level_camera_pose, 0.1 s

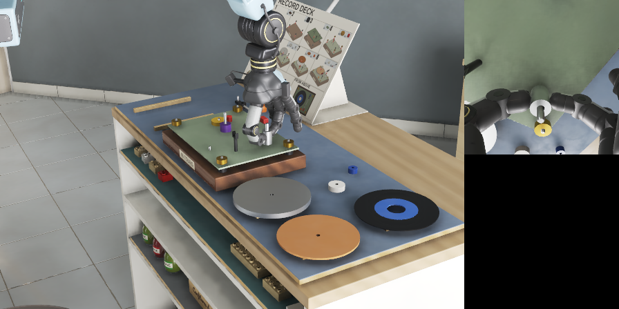R 57 713 1608, 3 100 4, 56 -5 83, 21, tips 0 -25 157, 30 95 176, 0 20 159, -30 95 176. Base. Camera 795, -2 42 91, 100 4 0
R514678652503600504556495583021t500500500i500500500m500500500r500500500 B500500500

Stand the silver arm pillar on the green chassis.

R514678652503600504556495583030t500494500i500506497m500505500r500507497
